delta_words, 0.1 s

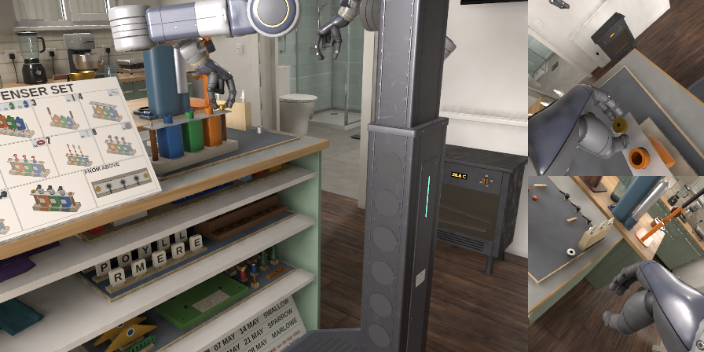R 218 101 1598, 0 100 0, -87 0 49, 34, tips 15 22 124, 24 72 126, 6 71 125, -10 40 66, -21 39 59. L -134 215 1344, 1 100 -3, -76 -2 -65, 31, tips 15 -24 124, 24 -70 126, 6 -70 125, -10 -41 61, -21 -39 58. Base. Camera 1247, -1 32 95, 100 3 0

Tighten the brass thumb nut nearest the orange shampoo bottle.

R right 0 tipaway 0 open 1t500500500i500500500m500500500r500500500l500500499 L up 1 away 1 ccw 21 open 1t500500500i500500500m500500500r500499503l500500501 B500500500
